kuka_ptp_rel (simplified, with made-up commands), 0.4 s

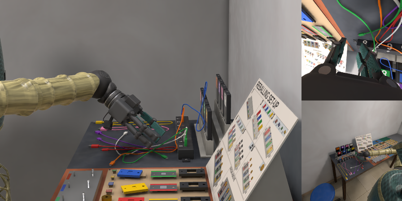R joints 47 85 122 134 -152 -84 -88, 626 -516 74, 61 -48 -63, 62 79 0, 42. Torso joints 564. Base. Camera 284 -1889 521, 23 94 -23, 97 -24 -3

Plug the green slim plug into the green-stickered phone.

PTP_REL {A1 9.23, A2 -8.42, A3 -6.65, A4 -4.76, A5 1.34, A6 -17.36, A7 8.99}
